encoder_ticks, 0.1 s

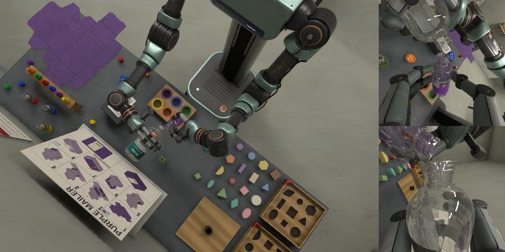R joints 41 -6 49 85 -75 -85, 663 50 287, 19 98 0, 9 -2 100, 11, tips 0 -18 143, 12 10 143, -12 9 142. L joints 26 -3 96 49 -105 75, 551 41 264, 11 -77 -64, -64 -54 54, 30, tips 0 23 144, 12 -24 146, -12 -24 146. Torso joints 843. Base. Camera 659 202 1303, -13 -10 -99, -62 78 0
2511,1979,2607,3020,1192,1080,11,0,-18,143,12,10,143,-12,9,142,2349,2013,3143,2607,856,2901,30,0,23,144,12,-24,146,-12,-24,146,843,0,0,2048

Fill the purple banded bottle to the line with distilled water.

2522,1981,2586,3024,1192,1132,0,0,-2,137,12,0,140,-12,6,141,2364,2043,3157,2644,841,2926,16,0,-6,130,12,0,137,-12,-1,138,843,0,0,2048
